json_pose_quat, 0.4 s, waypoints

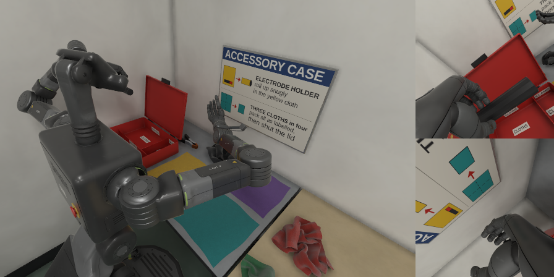R 621 47 1167, 30 58 76, 60 51 -62, 54, tips 15 12 125, 21 81 126, 4 82 125, -13 82 122, -28 84 110. L 328 432 1202, 20 -2 -98, -98 6 -21, 27, tips 15 -25 124, 21 -67 125, 4 -68 125, -13 -66 122, -27 -64 109. Base. Camera -124 -537 1559, 64 54 -55, 67 -74 5
{"right": {"position": [0.621, 0.047, 1.167], "rotation": [0.867, -0.345, 0.029, -0.357], "gripper": 0.054, "thumb": [0.015, 0.012, 0.125], "index": [0.021, 0.081, 0.126], "middle": [0.004, 0.082, 0.125], "ring": [-0.013, 0.082, 0.122], "little": [-0.028, 0.084, 0.110]}, "left": {"position": [0.328, 0.432, 1.202], "rotation": [0.069, -0.680, 0.726, -0.077], "gripper": 0.027, "thumb": [0.015, -0.025, 0.124], "index": [0.021, -0.067, 0.125], "middle": [0.004, -0.068, 0.125], "ring": [-0.013, -0.066, 0.122], "little": [-0.027, -0.064, 0.109]}, "base": [0.000, 0.000, 0.000]}

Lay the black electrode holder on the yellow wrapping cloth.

{"right": {"position": [0.641, -0.033, 1.159], "rotation": [0.873, -0.224, 0.341, -0.266], "gripper": 0.055, "index": [0.021, 0.082, 0.126]}, "left": {"gripper": 0.012, "thumb": [0.017, -0.054, 0.114], "index": [0.020, -0.050, 0.120], "middle": [0.005, -0.058, 0.121], "ring": [-0.013, -0.063, 0.120], "little": [-0.027, -0.065, 0.109]}}
